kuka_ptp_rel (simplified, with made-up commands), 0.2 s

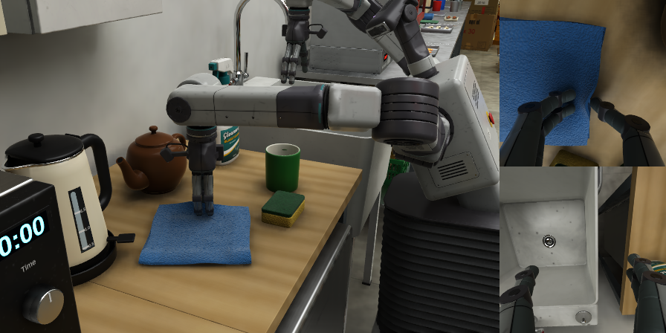R joints 157 14 -82 94 129 -103 -4, 544 42 191, 0 0 -100, 0 100 0, 126, tips 0 -75 146, 12 74 147, -12 74 147. L joints 37 118 -14 89 -63 86 -72, 552 578 23, 0 0 -100, 44 -90 0, 20, tips 0 19 145, 12 -18 146, -12 -18 146. Torso joints 25. Camera 96 1353 501, 38 -83 -40, -91 -41 0

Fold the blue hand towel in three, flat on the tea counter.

L: PTP_REL {A1 0.62, A2 -0.19, A3 -0.58, A4 -0.23, A5 -0.02, A6 0.12, A7 -0.44}
L: GRIP(12.4)
L: SET_thumb({thumb_x 0.0, thumb_y -3.0, thumb_z 0.0})
L: SET_index({index_x 0.0, index_y 1.6, index_z -0.1})
L: SET_middle({middle_x 0.0, middle_y 1.0, middle_z 0.0})
